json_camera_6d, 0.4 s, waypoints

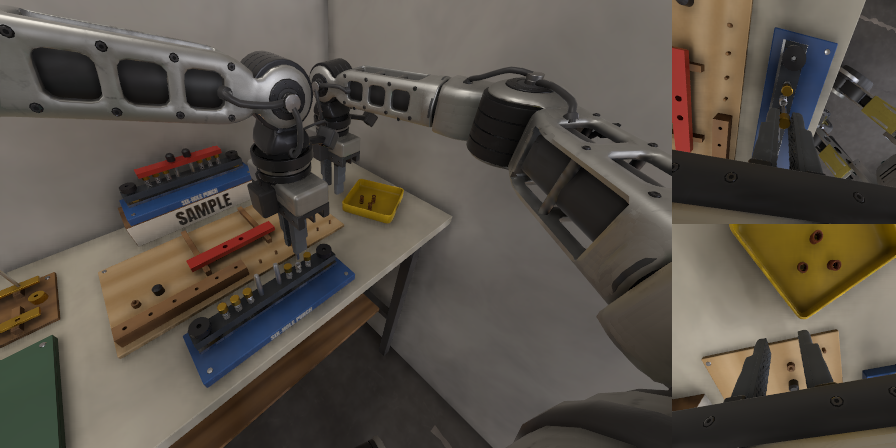R -7 -89 589, 0 75 67, 65 51 -57, 30. L -61 25 397, 0 75 67, 65 51 -57, 11. Base. Camera 385, 0 -75 -67
{"right": {"position": [-0.007, -0.089, 0.589], "rotation": [0.758, -0.434, 0.486, 0.652, 0.505, -0.565], "gripper": 0.030}, "left": {"position": [-0.061, 0.025, 0.397], "rotation": [0.760, -0.433, 0.485, 0.650, 0.506, -0.566], "gripper": 0.011}, "base": [0.000, 0.000, 0.000]}

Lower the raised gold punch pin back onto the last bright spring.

{"right": {"position": [-0.007, -0.089, 0.589], "rotation": [0.759, -0.433, 0.486, 0.651, 0.506, -0.566], "gripper": 0.030}, "left": {"position": [-0.062, 0.029, 0.400], "rotation": [0.761, -0.433, 0.483, 0.649, 0.508, -0.566], "gripper": 0.000}, "base": [0.000, 0.000, 0.000]}
